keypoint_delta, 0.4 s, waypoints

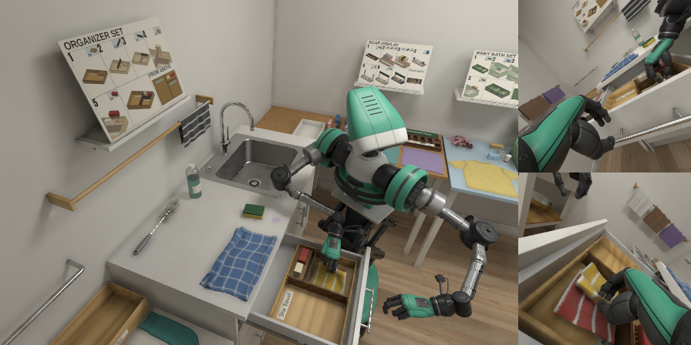R 322 1111 814, -8 98 -17, -32 -19 -93, 0, tips 17 43 121, 23 59 124, 6 58 124, -10 43 56, -22 42 51. L 480 1032 576, -49 87 7, 86 50 -11, 25, tips 15 -27 124, 24 -67 125, 6 -67 125, -10 -40 66, -21 -39 60. Base. Camera 1164, 1 59 81, 100 -1 0

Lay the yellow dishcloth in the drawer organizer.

R503507504506500516509505524t499507497i500495499m500496498r500500500l501499500 L500500500t500500500i500500500m500500500r500500500l500500500
